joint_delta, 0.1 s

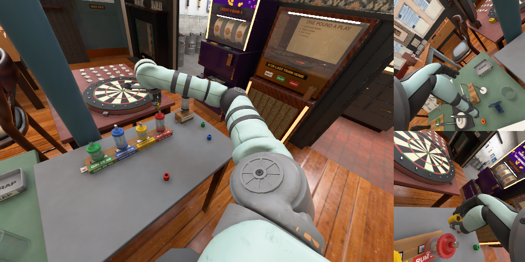R joints 64 72 -44 91 87 -116 122, 578 -427 147, 1 -1 -100, 57 -82 1, 13, tips 12 26 105, 19 50 105, 4 52 105. L joints 97 75 -61 113 109 -101 93, 516 205 284, 0 0 -100, -100 0 0, 81, tips 13 10 103, 18 -89 104, 3 -90 105. Torso joints 232. Base. Head -52 37. Camera 119 -69 514, 40 -63 -67, -78 -61 11

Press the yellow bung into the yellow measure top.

R527496493568552451538488t504522492i498486495m500492496
